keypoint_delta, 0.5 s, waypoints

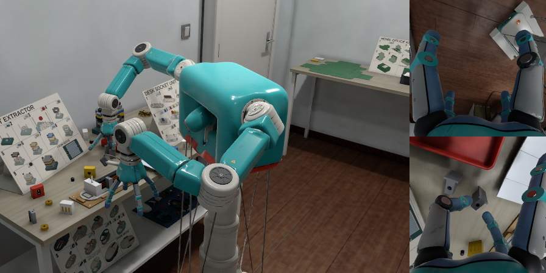R -381 853 1725, 1 100 1, 47 0 -88, 26, tips 0 -20 123, 93 0 111, 0 20 123, -95 0 110. L -182 694 1063, 0 100 0, -44 0 90, 126, tips 0 73 123, 73 0 123, 0 -73 123, -73 0 123. Base. Camera 912, 2 41 91, 100 -4 0

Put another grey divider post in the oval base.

R501515500502500497497500505t500500500i503500497m500500500r498500498 L501501500500499501500499501 B500500500
